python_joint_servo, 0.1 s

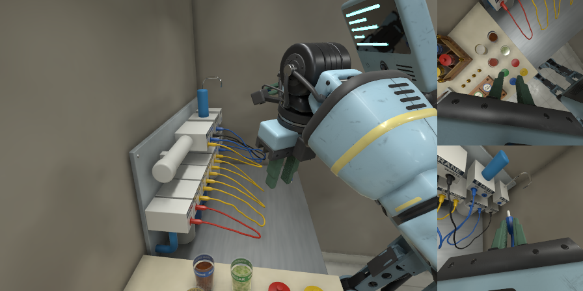R joints 136 71 -80 138 43 -114 13, 450 -412 502, 73 -60 -32, 0 -47 88, 13. L joints 127 56 -64 105 108 -108 1, 450 273 458, 15 -20 -97, -82 -57 -1, 26. Torso joints 430. Base. Camera 496 688 693, 15 -91 -38, -99 -15 -3
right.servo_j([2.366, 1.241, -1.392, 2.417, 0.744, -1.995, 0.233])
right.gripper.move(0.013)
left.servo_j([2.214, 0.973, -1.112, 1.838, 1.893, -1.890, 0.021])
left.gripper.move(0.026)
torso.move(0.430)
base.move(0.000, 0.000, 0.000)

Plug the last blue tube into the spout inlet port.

right.gripper.move(0.000)
